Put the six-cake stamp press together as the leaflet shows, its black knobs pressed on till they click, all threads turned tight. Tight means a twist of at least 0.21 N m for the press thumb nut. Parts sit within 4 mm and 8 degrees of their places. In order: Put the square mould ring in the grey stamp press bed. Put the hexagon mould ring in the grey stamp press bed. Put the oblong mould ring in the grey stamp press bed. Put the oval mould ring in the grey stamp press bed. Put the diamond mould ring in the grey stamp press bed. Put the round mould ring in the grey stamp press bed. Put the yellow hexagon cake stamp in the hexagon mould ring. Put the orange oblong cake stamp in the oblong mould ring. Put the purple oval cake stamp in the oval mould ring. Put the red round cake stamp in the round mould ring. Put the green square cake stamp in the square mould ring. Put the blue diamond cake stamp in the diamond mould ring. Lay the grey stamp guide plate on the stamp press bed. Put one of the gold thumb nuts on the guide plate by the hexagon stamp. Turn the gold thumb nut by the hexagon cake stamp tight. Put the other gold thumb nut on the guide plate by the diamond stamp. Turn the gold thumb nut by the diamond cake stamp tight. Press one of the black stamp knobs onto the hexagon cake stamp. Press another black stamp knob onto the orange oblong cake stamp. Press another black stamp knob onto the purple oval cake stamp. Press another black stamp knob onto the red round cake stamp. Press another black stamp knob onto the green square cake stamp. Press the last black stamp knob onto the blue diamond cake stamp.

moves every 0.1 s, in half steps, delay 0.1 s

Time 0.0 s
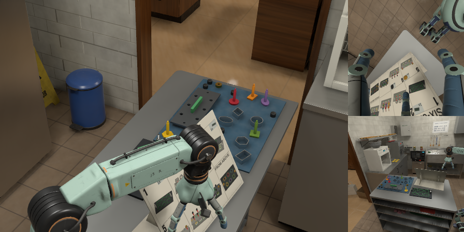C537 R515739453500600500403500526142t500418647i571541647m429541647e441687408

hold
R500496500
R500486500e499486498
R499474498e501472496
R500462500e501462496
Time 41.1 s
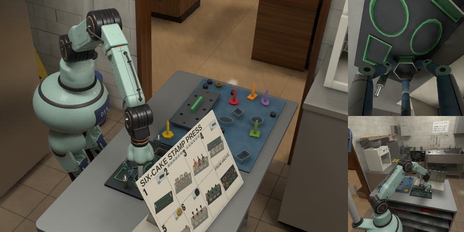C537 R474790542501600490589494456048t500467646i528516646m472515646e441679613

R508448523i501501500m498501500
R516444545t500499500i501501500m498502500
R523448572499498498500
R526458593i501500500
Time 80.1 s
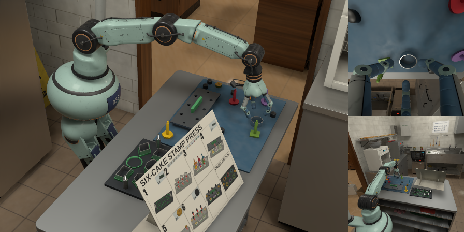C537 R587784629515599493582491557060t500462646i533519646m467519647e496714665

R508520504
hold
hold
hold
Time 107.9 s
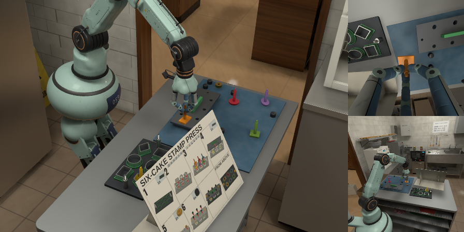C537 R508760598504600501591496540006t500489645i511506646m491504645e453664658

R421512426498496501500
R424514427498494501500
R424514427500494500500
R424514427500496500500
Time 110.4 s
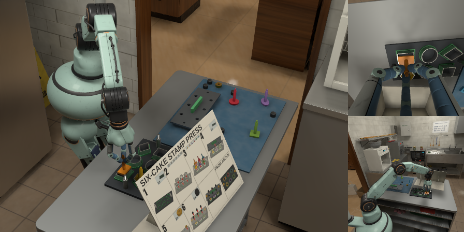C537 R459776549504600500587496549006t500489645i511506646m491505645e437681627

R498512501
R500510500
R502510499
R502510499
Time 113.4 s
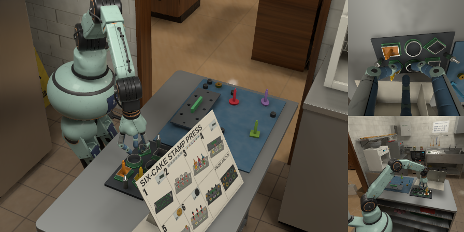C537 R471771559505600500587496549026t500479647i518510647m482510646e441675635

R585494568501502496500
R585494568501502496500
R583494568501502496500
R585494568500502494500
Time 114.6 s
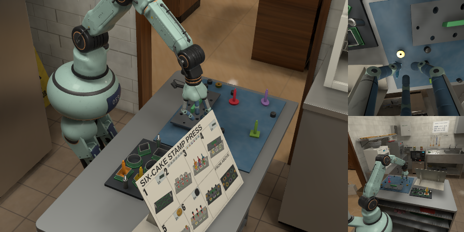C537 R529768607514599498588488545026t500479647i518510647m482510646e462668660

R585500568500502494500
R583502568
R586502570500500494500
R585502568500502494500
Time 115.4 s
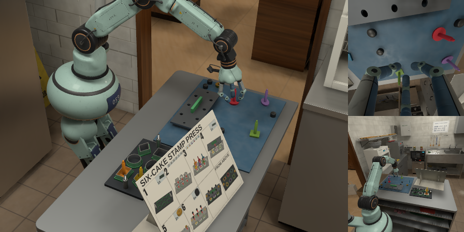C537 R566769637520598497589483543026t500479647i518510647m482510646e479678672

R585506568500502494500
R585506568
R583508567501502496500
R581510563
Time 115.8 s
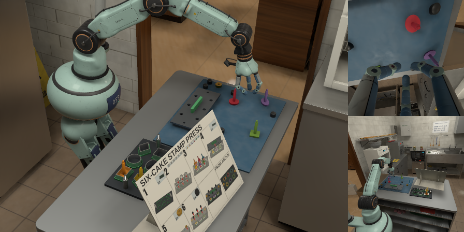C537 R585770653523597496589481542026t500479647i518510647m482510646e490690678

R572510555
R561512548
R543512534
R529514522
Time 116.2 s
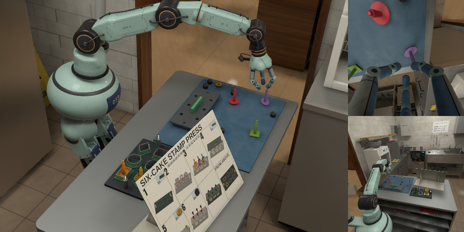C537 R599773664524597496589480542026t500479647i518510647m482510646e499707683

R514510510
R505504502499500498500
hold
hold
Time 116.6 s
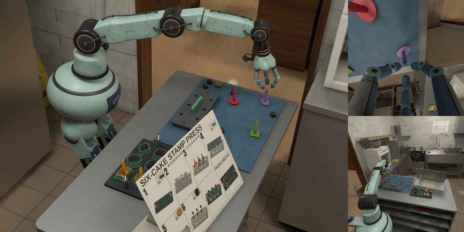C537 R602774667524597496589480542026t500479647i518510647m482510646e501711683

R500500500
hold
hold
R500514500500498500500
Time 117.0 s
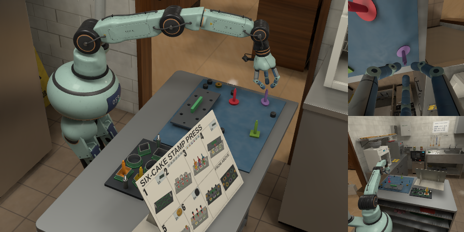C537 R602774667525597496589479542026t500479647i518510647m482510646e501710683

R500528500
R500534500
R500534500
R500532500
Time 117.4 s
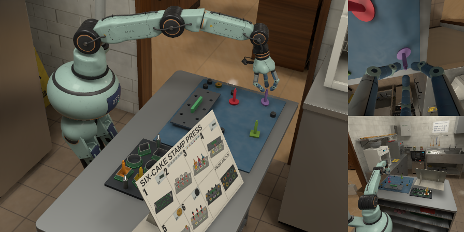C537 R602779667525597496588479542026t500479647i518510647m482510646e501711683

R500528500
R500516500
hold
hold
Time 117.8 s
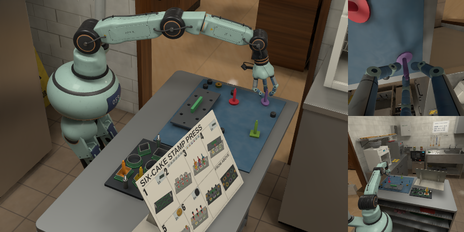C537 R602785667525597496588479542026t500479647i518510647m482510646e501713683

Rt500505500i495498500m503498501
hold
Rt500505500i495497500m504498500
Rt500505500i495497500m505497500
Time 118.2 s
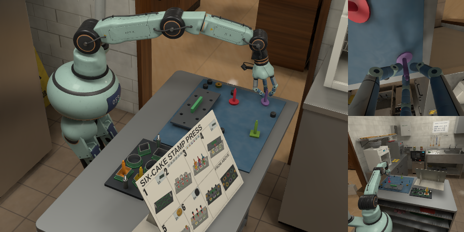C537 R602785667525597496588479542018t500484647i514508647m484509647e501713683

Rt500505500i495497500m505497500
Rt500505500i495497500m505497500
Rt500505500i495497500m505497500
Rt500503498i495497497m505498497
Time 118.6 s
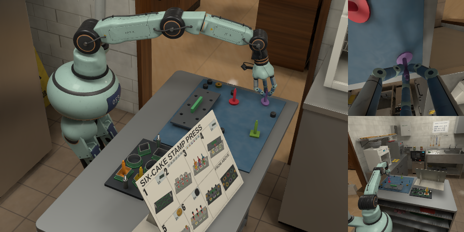C537 R602785667525597496588479542010t500488647i511506648m488507648e501713683

Rt500507495i489494493m511494493
Rt500512493i484491489m516491489
Rt500513493i483491489m517490489
Rm516491490
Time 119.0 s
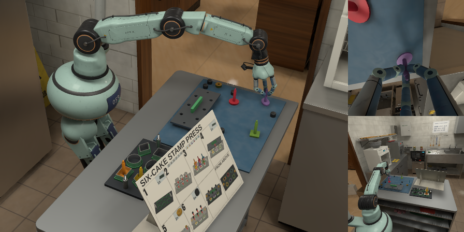C537 R602785667525597496588479542007t500489646i510505647m489506646e501713683

hold
hold
R497482497
R488466489
R469464473
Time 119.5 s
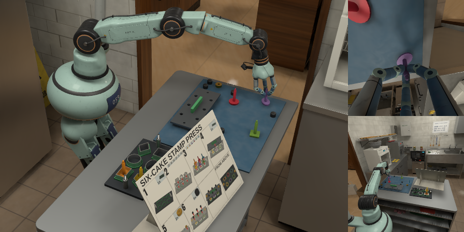C537 R601782666525597496588479542006t500489646i509505647m489506646e500709683

R448472455
R431478441500502500500
R424482433501506502500
R419484431501510502500
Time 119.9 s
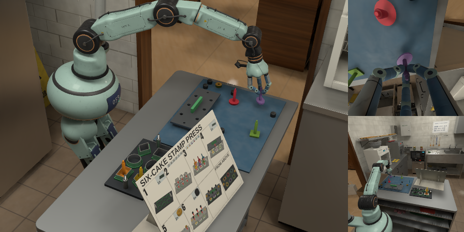C537 R592777657525597496588479542006t500489646i509505647m489506646e493695679

R421486430501512502500
R418488429501514502500
R421490430501514502500
R421490430501514502500
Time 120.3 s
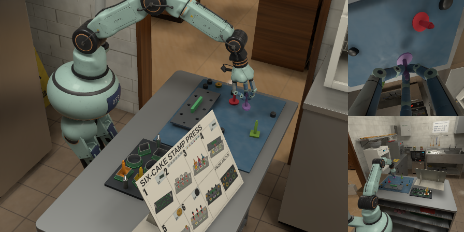C537 R572774640524597494592479533006t500489646i509505647m489506646e480679672

R421492430501514504500
R421494430501514504500
R418494429501514502500
R418492429501514502500
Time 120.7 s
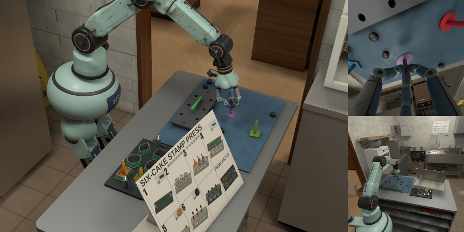C537 R557772626523597493595480524006t500489646i509505647m489506646e473674668

R421494430501514502500
R420496428501514502500
R418496429501514502500m515490491
R421496430501514502500
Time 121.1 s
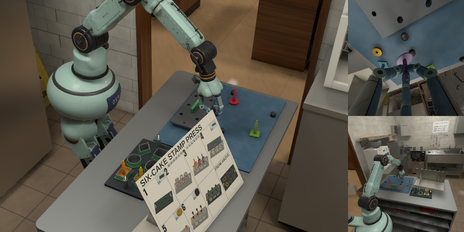C537 R537771608521597491597480512006t500489646i509505647m489506646e463668661

R420496428501514502500
R421498430501514502500
R421498430501514502500
R421498430499514503500
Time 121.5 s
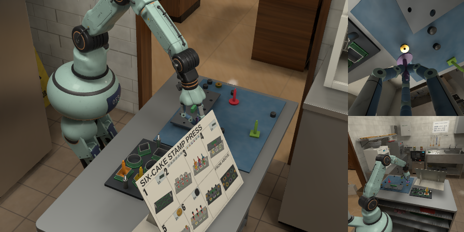C537 R520770592520598490598481502006t500489646i509505647m489506646e456667655

R418500429499514503500
R421502430501514502500
R420502428501512502500
R421504430501510502500
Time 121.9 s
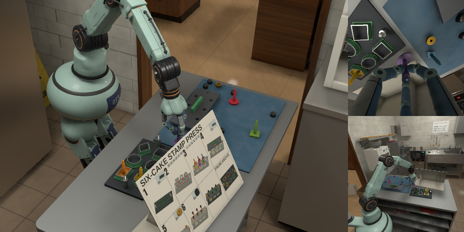C537 R502770576517598488598481491006t500489646i509505647m489506646e450668648

R424506435
R435506442500504500500
R448508455
R464512468
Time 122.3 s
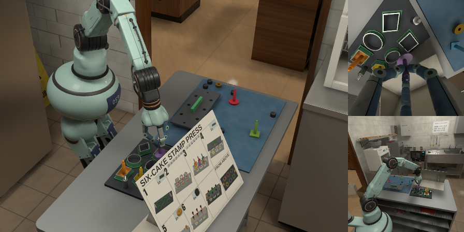C537 R487772563517598488597482487006t500489646i509505647m489506646e444671641

R478512480
R488508489
R497502497498500501500
hold
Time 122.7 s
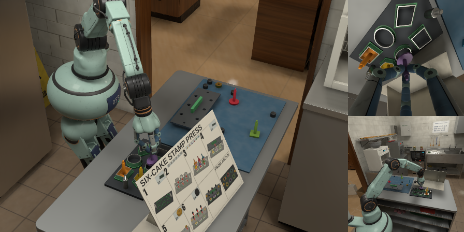C537 R482774558517598488597482487006t500489646i509505647m489506646e444673638

hold
hold
hold
R500504500501500502500
R500508500
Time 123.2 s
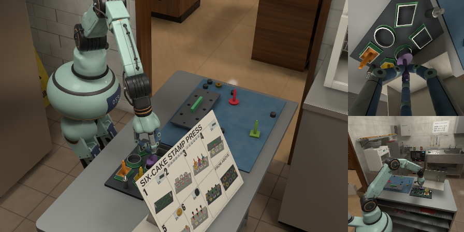C537 R483774559516598487598482487006t500489646i509505647m489506646e444673638

R500512500503498503500
R500512500503498503500
R502510499
R503510501501500502500
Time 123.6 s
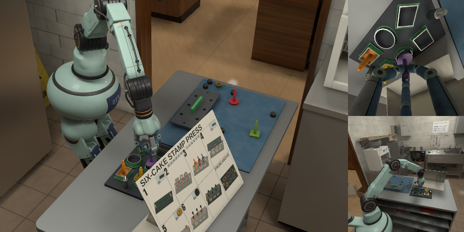C537 R482776559514598489598484488006t500489646i509505647m489506646e444674637

R500510500
R500510500
R498512501
R500512500
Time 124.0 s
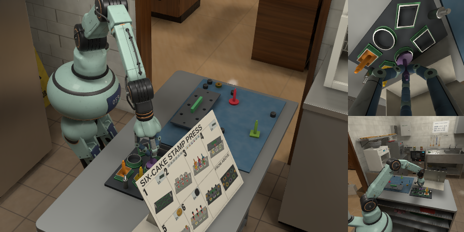C537 R483778559514599490598485488006t500489646i509505647m489506646e445675636

R500510500
R500510500
R500512500
R500512500
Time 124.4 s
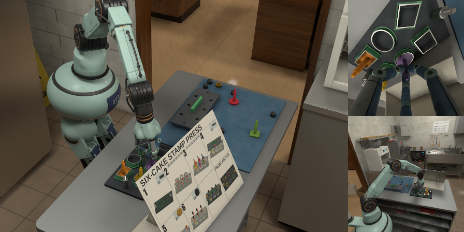C537 R483781559514599489598485488006t500489646i509505647m489506646e445676636

R500510500
R500510500
R500510500
R500510500
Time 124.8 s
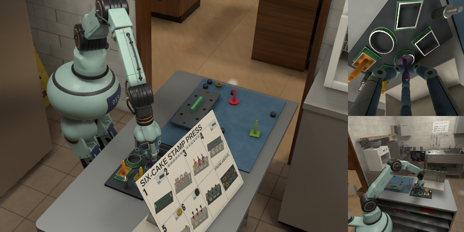C537 R483783559514599489598485488006t500489646i509505647m489506646e446677635

R500508500
R500500500
hold
hold
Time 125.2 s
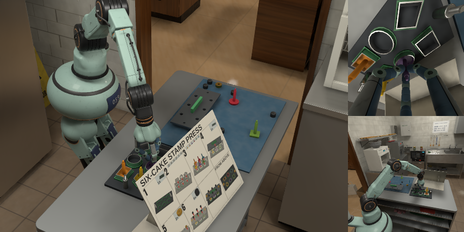C537 R483783559514598489598485488006t500489646i509505646m489506646e446677635

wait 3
R500500500t500508496i488494493m511493494
R500498500t500502499i496498498m503498498
Rt500499500i501501500m499501500
R500494500t500497500i503502500m497502500
R500478500t500495500i505503500m496502500
